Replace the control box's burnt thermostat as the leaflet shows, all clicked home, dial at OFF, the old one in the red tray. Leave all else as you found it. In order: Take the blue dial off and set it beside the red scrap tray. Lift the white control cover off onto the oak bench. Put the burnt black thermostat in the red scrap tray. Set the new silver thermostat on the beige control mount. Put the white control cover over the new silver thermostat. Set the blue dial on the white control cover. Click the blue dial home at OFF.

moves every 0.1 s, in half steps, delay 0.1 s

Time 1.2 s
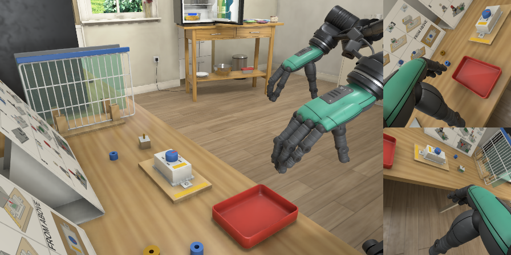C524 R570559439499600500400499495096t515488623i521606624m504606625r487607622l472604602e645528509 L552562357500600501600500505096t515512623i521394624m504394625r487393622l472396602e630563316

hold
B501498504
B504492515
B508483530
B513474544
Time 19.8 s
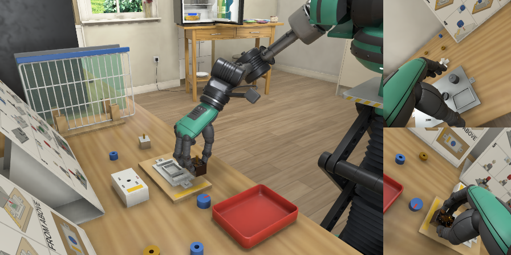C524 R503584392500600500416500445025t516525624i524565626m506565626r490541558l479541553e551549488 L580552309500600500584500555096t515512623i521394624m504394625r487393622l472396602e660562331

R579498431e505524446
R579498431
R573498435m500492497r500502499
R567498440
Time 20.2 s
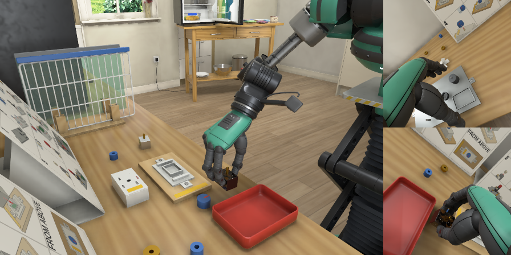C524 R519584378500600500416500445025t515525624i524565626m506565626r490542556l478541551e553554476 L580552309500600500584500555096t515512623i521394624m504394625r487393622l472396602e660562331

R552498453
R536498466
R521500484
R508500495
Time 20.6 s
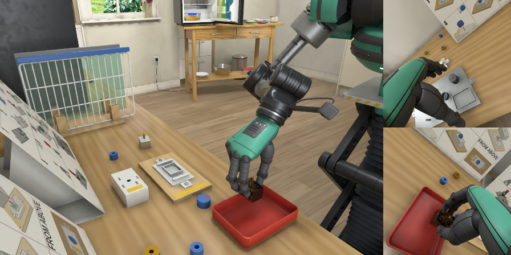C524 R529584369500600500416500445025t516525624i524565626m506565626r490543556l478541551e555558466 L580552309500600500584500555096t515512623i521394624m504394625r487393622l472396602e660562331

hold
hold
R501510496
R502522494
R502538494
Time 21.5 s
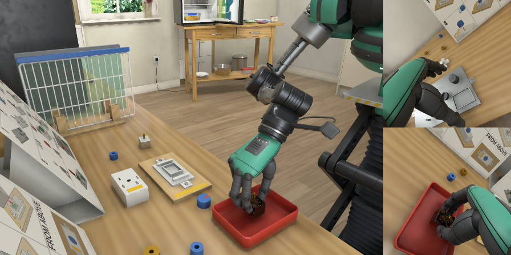C524 R530593368500600500416500445025t515525624i524565626m506565626r490543556l478541551e558560466 L580552309500600500584500555096t515512623i521394624m504394625r487393622l472396602e660562331

R500504500
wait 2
R500500500t500513497i499494498m500494498
Rt500504499i500498499m500498499
Rt500499500i500501500m500501500
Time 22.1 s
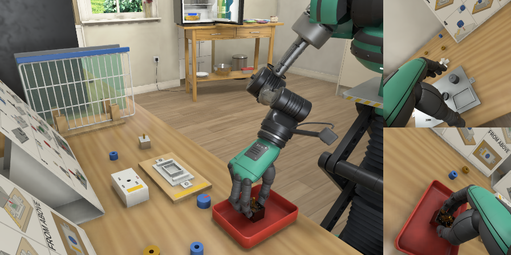C524 R530595368501600500416500446025t515525624i524565626m506565626r490543556l478541551e559560466 L580552309499600500584500555096t515512623i521394624m504394625r487393622l472396602e660562331

Rt500499500i500501500m500501500
Rt500498500i500502500m500502500
R500498500t500498500i500502500m500502500
R500484500t500494500i500507500m500507500r500499501l500499501
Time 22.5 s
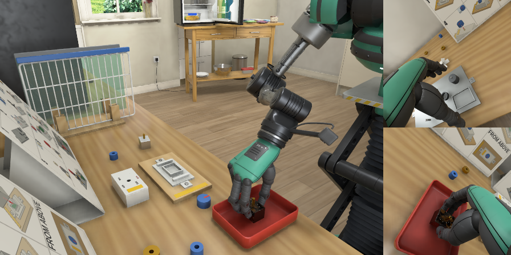C524 R530595368501600500416500446029t515523624i524567626m506567626r490543556l478541551e559560466 L580552309499600500584500555096t515512623i521394624m504394625r487393622l472396602e660562331

R495470507t500490500i500512500m500512499r500499502l501498503e487490501
R476466530500502500500t500486500i500516500m500516499r500498506l501498505e481484523
R453472557502504501500t500483500i500517499m500518499r500499504
R437482577500506500500i500513500m500513500r500497504
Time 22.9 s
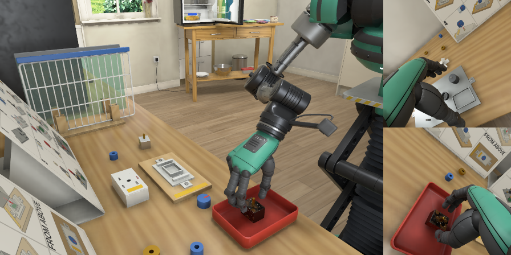C524 R528591370500600500416500446050t515514624i524578626m507578625r490542558l479540553e556559468 L580552309499600500584500555096t515512623i521394624m504394625r487393622l472396602e660562331

R429492587500506500500t500494500r500499505l500500502
R426496590500508500500
R426496590502508501500l500500502
R427496588502506501500l500500502e491460569
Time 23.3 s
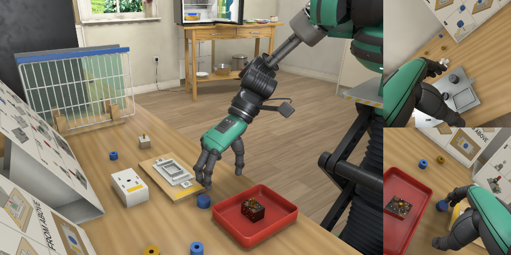C524 R514588387500600500413500451074t515502624i524591626m507591625r490540564l479539557e554554483 L580552309499600500584500555096t515512623i521394624m504394625r487393622l472396602e660562331

R427496588500506500500r500500501e492456567
R426498590500508500500l500500502e496456563
R426498590500508500500
R427496588500506500500
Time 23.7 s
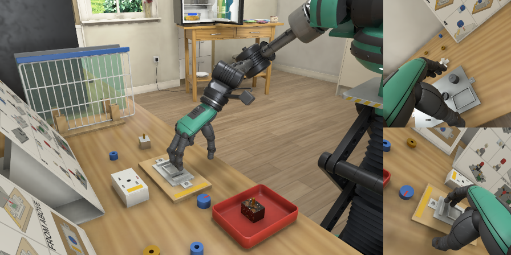C524 R498588406501600500411500455074t515502624i524591626m507591625r490540566l478539559e553545497 L580552309499600500584500555096t515512623i521394624m504394625r487393622l472396602e660562331

R427496588500506500500
R427496588502508501500
R426498590502508501500
R426496590499506502500
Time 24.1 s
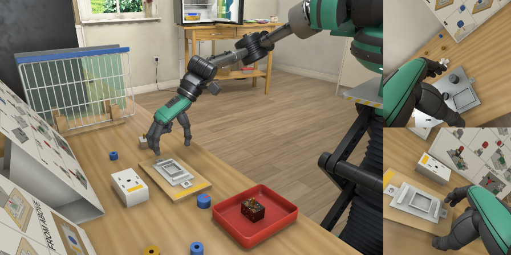C524 R483587424501600500409501459074t515502624i524591626m507591625r490540566l478539560e553537506 L580552309499600500584500555096t515512623i521394624m504394625r487393622l472396602e660562331

R427496588499506502500
R431496583500506500500
R438498575500506500500
R453496557502506501500
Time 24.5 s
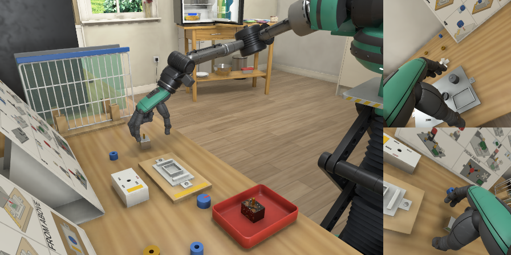C524 R468587442501600500407501463074t515502624i524591626m507591625r490540566l478539560e553531510 L580552309499600500584500555096t515512623i521394624m504394625r487393622l472396602e660562331

R469498538
R486500516
R496500505
hold
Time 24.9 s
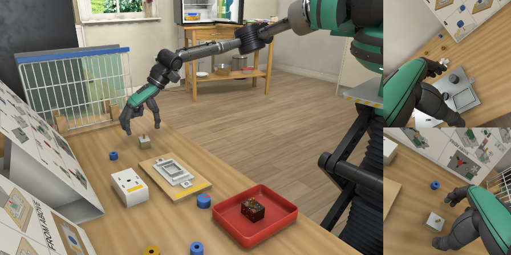C524 R461586451501600500406501466074t515502624i524591626m507591625r490540566l478539560e552530509 L580552309499600500584500555096t515512623i521394624m504394625r487393622l472396602e660562331

hold
hold
R503520499t500503500i500498500m500497500
R503538497t500509500i500493500m500492500
R505550498t500512500i500489500m500488500
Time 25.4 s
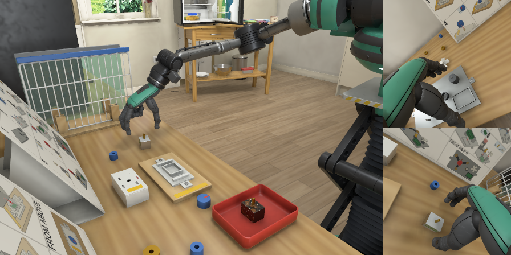C524 R461587451500600500406500466073t515503624i524591626m507591625r490540566l478539560e552530509 L580552309499600500584500555096t515512623i521394624m504394625r487393622l472396602e660562331

R503544499t500512500i500489500m500488500
R502528501t500511500i500489500m500488500
Rt500510500i500488500m500488500
R500500500t500509500i500487500m500488500
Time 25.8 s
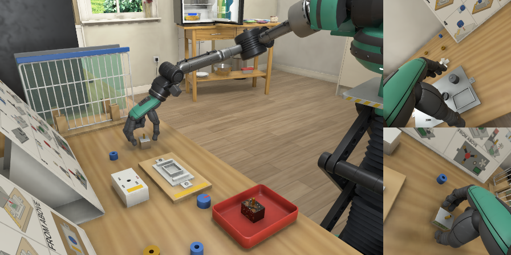C524 R461596451501600500406501466047t515516624i524578626m507577625r490540566l478539560e553534507 L580552309500600500584500555096t515512623i521394624m504394625r487393622l472396602e660562331

Rt500509500i500487500m500488500
Rt500510500m500494500
Rt500499500i500498500m500499500
Rt501506498i499497498m499497498r500500499l501500499
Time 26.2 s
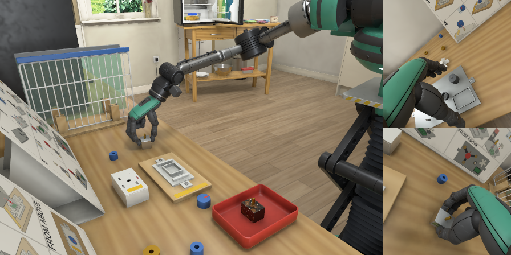C524 R461596451500600500406501466027t515524625i524565626m507565626r490540566l478539560e553534507 L580552309499600500584500555096t515512623i521394624m504394625r487393622l472396602e660562331

Rt501513496i498493497m499494497r500500497l501500497
R500494500t502518495i498492497m499492496
R501480498i499492498r500500497
R507462488499496502500t501517496i499491498m500492497r500500497l501500497
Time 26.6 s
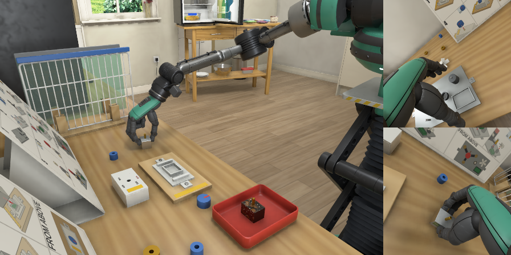C524 R461596451501600500406501466026t515524624i523565625m506565625r490540564l479539557e553534507 L580552309500600500584500555096t515512623i521394624m504394625r487393622l472396602e660562331

R517446470497492501500
R530446449498490499500r500500497
R541460425501488498500r500500497l500500498
R548480411501488498500e491512479
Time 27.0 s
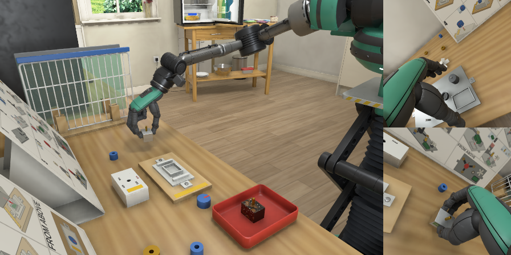C524 R464587445500600499408500462025t515525624i524565626m506564625r490540561l479539555e552531509 L580552309500600500584500555096t515512623i521394624m504394625r487393622l472396602e660562331

R552492406500488500500
R551498408500488500500r500501498l500501498
R554502407498486499500
R550502412498488499500
